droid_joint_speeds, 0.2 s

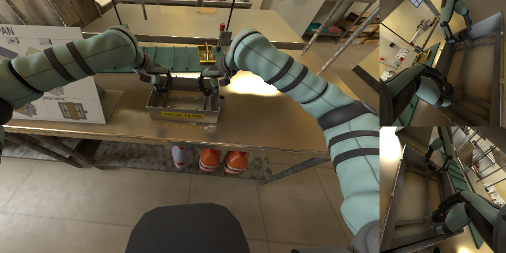R joints 75 52 -43 104 95 -90 48, 563 -103 960, 0 -1 -100, 76 64 -1, 37, tips 12 15 104, 20 64 106, 6 64 105. L joints 92 53 -66 95 99 -70 39, 588 67 960, 0 1 -100, -72 70 0, 36, tips 13 -15 105, 20 -64 106, 5 -63 105. Torso joints 182. Base. Camera 180 -6 1287, 56 -5 -83, -6 -100 1

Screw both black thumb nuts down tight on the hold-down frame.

[-0.08, -0.27, 0.37, -0.75, 1.26, -0.21, -2.49, 0.53, 0.000, 0.000, 0.000, 0.000, 0.000, 0.000, 0.000, 0.000, 0.000, 0.47, -0.10, -0.57, 0.36, -0.78, -0.76, 3.04, 0.55, -0.005, -0.001, 0.000, 0.000, 0.000, 0.000, 0.000, 0.000, 0.000, 0.001, 0.000, 0.000, 0.00]
